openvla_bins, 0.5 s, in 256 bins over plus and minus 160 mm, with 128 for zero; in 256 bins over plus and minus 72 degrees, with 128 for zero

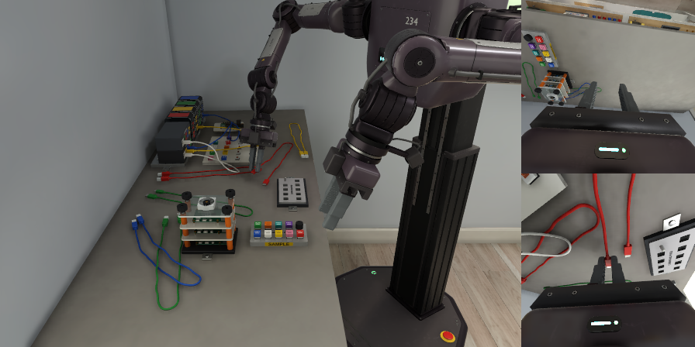R -19 -19 1305, -13 99 10, 92 16 -36, 11. L 117 70 697, -35 83 44, 0 47 -89, 40. Base. Camera 640, -3 -88 -47

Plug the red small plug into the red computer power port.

113 44 166 129 173 152 0 128 127 128 128 128 128 93 128 128 128
